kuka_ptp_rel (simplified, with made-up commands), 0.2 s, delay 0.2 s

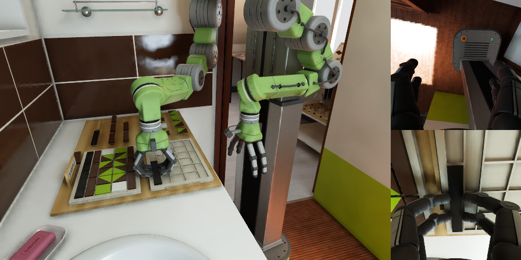R joints -45 11 48 42 136 125 12, 434 158 22, 0 0 -100, -98 18 0, 16, tips 18 -16 130, 18 17 130, -18 17 130, -18 -15 130. L joints 3 -66 15 144 142 114 -130, 126 200 6, 0 0 -100, 0 -100 0, 126, tips 18 74 147, 18 -74 147, -18 -74 147, -18 74 147. Torso joints 727. Base. Camera 582 801 456, -37 -83 -41, -91 41 -2

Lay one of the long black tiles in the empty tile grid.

R: GRIP(19.6)
R: SET_thumb({thumb_x 0.0, thumb_y -2.0, thumb_z 1.1})
R: SET_index({index_x 0.0, index_y 3.1, index_z 0.2})
R: SET_middle({middle_x 0.0, middle_y 3.0, middle_z 0.2})
R: SET_ring({ring_x 0.0, ring_y -3.0, ring_z 0.1})
L: PTP_REL {A1 -0.05, A2 0.00, A3 0.00, A4 0.00, A5 -0.01, A6 0.00, A7 0.05}
